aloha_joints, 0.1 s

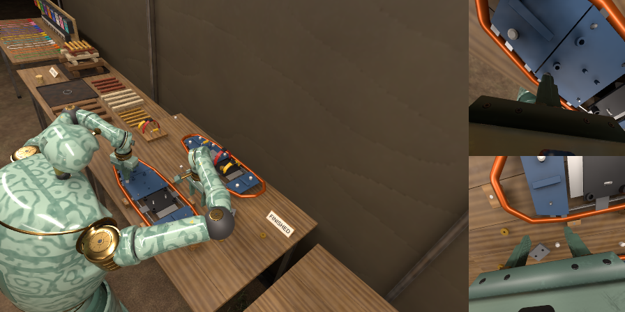R joints 123 42 -99 105 -111 109 -146, 510 -191 951, 0 0 -100, 12 99 0, 64. L joints 105 44 -88 129 129 -113 -38, 409 155 887, 0 1 -100, 34 -94 -1, 0. Torso joints 204. Base. Camera -77 -744 1829, 64 45 -62, 65 -75 12
[1.838, 0.766, -1.529, 2.252, 2.254, -1.971, -0.665, 0.00, 2.147, 0.740, -1.733, 1.838, -1.941, 1.905, -2.555, 0.58, 0.204, 0.000, 0.000, 0.000]

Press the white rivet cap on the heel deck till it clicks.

[1.837, 0.766, -1.530, 2.253, 2.251, -1.970, -0.664, 0.00, 2.147, 0.740, -1.733, 1.838, -1.941, 1.905, -2.555, 0.58, 0.204, 0.000, 0.000, 0.000]
